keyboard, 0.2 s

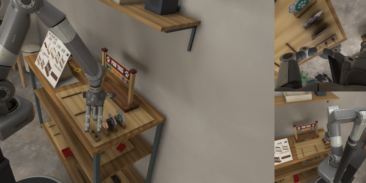R -140 813 921, 2 100 2, 0 2 -100, 16, tips 0 -21 157, 30 124 157, 0 19 160, -30 124 157. Base. Camera 937, 6 57 82, 99 -10 0

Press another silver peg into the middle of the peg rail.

> a11 f21 s21 e2 j1
